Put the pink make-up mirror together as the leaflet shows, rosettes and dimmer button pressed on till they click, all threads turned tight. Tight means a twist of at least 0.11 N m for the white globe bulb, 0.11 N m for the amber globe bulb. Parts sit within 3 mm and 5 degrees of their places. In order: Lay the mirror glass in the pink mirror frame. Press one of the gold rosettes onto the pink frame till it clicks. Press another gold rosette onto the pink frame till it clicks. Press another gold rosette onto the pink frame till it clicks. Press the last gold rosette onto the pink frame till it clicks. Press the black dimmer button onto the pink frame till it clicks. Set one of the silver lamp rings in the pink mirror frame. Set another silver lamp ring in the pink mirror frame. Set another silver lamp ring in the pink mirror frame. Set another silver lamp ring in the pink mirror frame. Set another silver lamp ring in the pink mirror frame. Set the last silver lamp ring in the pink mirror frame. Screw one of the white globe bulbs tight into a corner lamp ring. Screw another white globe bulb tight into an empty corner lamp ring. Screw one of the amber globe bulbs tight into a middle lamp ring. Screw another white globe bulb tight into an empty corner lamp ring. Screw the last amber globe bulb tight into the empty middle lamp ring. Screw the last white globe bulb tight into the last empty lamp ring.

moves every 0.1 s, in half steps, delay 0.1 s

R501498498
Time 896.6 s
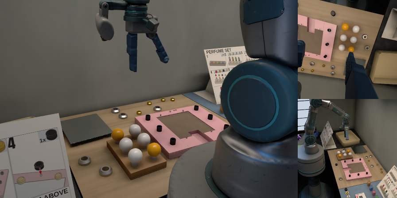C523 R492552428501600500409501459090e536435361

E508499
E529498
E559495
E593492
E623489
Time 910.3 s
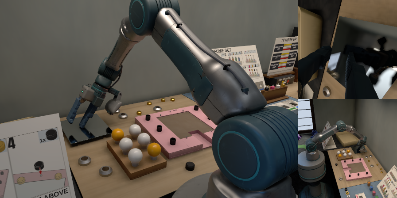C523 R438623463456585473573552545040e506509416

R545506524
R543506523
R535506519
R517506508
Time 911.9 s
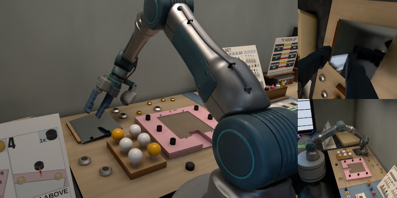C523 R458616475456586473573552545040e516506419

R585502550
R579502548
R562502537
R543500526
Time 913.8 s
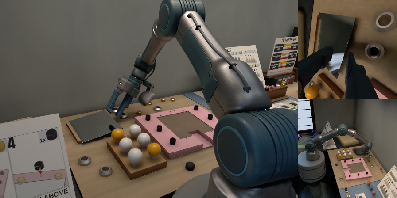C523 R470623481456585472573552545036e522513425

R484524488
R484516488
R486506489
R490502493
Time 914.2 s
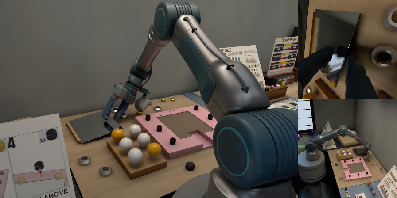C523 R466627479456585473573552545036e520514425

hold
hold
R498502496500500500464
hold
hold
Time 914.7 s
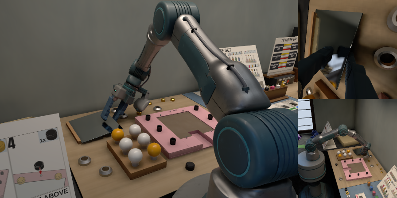C523 R466627479456585473573552545033e520514425

hold
hold
hold
hold
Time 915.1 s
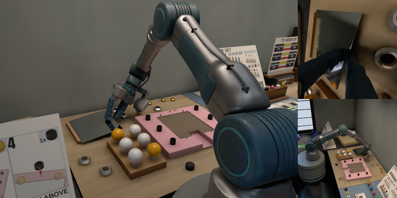C523 R466627479455585472572553545015e520514425

R500494497
R498486496
R496474495
R495462494
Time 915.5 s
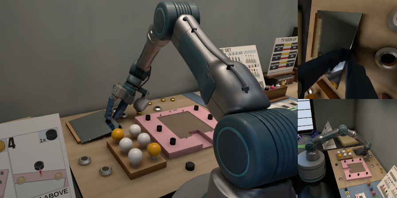C523 R465625478455585472572553544013e520513424

R492450491
R486440489
R479434484
R473432482
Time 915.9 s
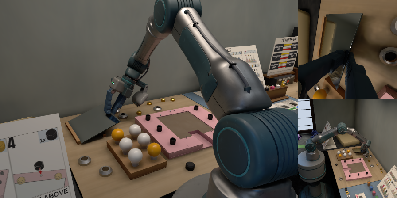C523 R463616477455585472572553545007e519506420

R467434477
R465440476
R465448473
R468456476
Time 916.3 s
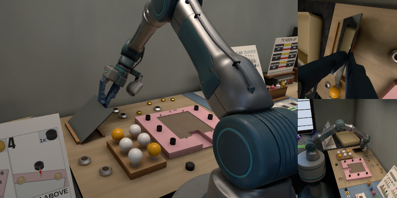C523 R455602472456585473573552545004e517499414

R471462478
R476466485
R486466489
R496462495
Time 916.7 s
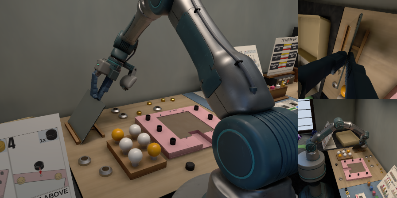C523 R450597469456586473573552545003e515495410

R503460500
R508462503
R506472502
R506480499
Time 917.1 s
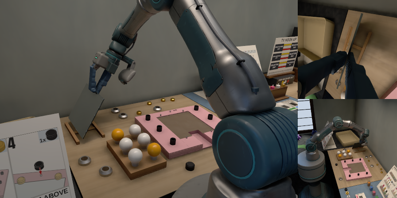C523 R451589470456586473573552545003e517493409

hold
hold
R501496498499500502500
hold
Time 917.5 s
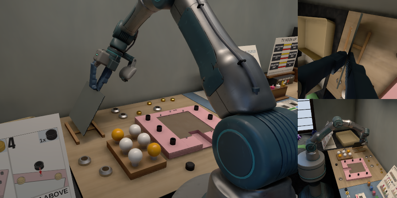C523 R451589470456586473573552545003e517493409

R501490498
R501466498
R501438498
R507422498
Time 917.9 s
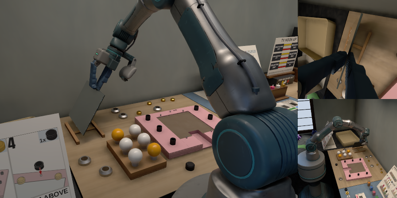C523 R451585470456585473573552545003e518491407

R512422497
R528434499501500498500
R548448499502502497500
R573470500505502494500
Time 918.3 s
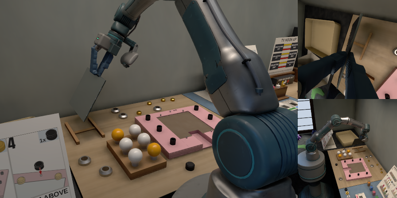C523 R455571470457586473574551545003e521485403

R591484498506502492500
R600494499504502491500
R604498499505504489500
R604498498505504489500
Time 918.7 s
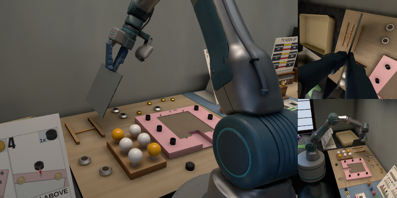C523 R475569470462590478578544545003e530478398

R604498497505502489500
R605498499505502489500
R604498500505504489500
R604496499507504490500
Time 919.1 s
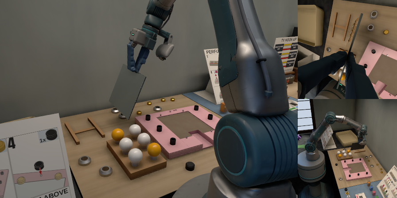C523 R497569470469593483582536545003e537473394

R605496499508502488500
R604498499506502487500
R602498499505504489500
R599500499506504490500
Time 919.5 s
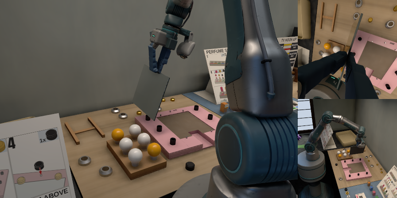C523 R515569470475596487585528545003e544470390

R594504498506502490500
R568520498
R538540498500502496500
R514546499
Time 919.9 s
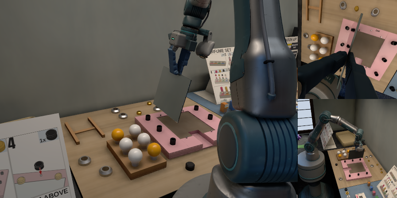C523 R532572469480597490587522544003e549470389

R503538499501500498500
R499518497
hold
hold
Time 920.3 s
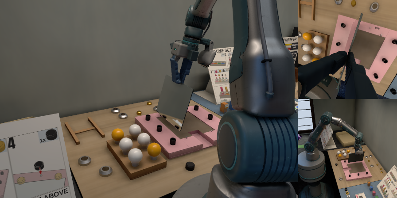C523 R533579469481598491587521544003e549471391

hold
R507504492504502500500
R510514485508502502500
R509518484510502503500
